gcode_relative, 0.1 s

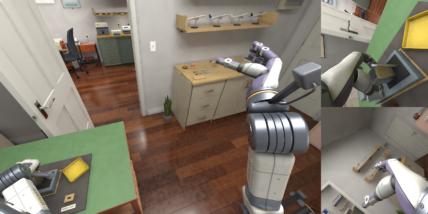R 540 -68 665, 73 66 17, 63 -75 20, 96, tips 15 -12 123, 21 106 124, 4 106 125, -13 107 122, -28 104 102. L 213 702 117, -26 40 -88, -84 -55 0, 60, tips 15 -9 124, 23 -84 125, 6 -84 126, -10 -40 66, -21 -39 59. Base. Camera 132 25 778, 74 23 -63, 30 -96 0

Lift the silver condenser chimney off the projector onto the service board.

T2 G91 G1 X0.0 Y0.0 Z0.0 A0.0 B0.0 C0.0 S53.7
T2 M100 (thumb) -0.1 -5.6 0.0
T2 M100 (index) 0.0 4.8 0.0
T2 M100 (middle) 0.0 5.0 0.0
